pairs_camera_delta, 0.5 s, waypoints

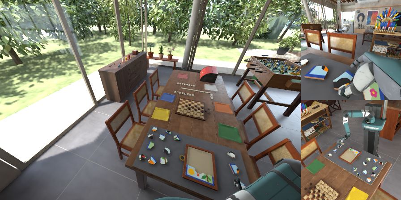R 642 598 761, 19 25 95, 96 16 -24, 50, tips 15 2 124, 15 91 126, 6 44 74. Base. Camera 1744, 0 -80 -61

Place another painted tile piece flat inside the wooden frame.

position x=+1 y=+14 z=+16 rotation rx=+0.2 ry=-0.2 rz=-0.2 grip=-10 thumb thumb_x=+0 thumb_y=+8 thumb_z=+0 index index_x=+0 index_y=-6 index_z=+0 middle middle_x=+0 middle_y=+0 middle_z=-1 | base forward=+0 left=+0 turn_left=+0.0
